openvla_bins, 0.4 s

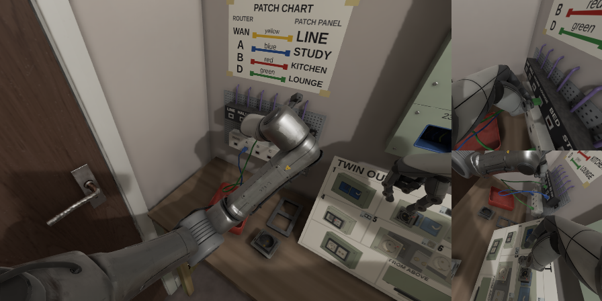R 390 114 447, 10 81 57, -57 -43 70, 11, tips 15 31 134, 16 70 136, 7 47 80, -11 43 71. L 121 -67 665, 40 16 90, 84 33 -43, 0, tips 17 -41 134, 18 -57 136, 7 -47 74, -11 -45 66. Base. Head 19 37. Camera 1429, 0 -80 -60

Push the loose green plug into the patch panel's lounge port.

128 128 128 128 128 128 28 128 128 128 128 128 128 128 128 128 128 128 128 132 125 132 128 128 128 0 128 127 128 128 128 128 128 128 129 128 129 128 128 128 128 128 128
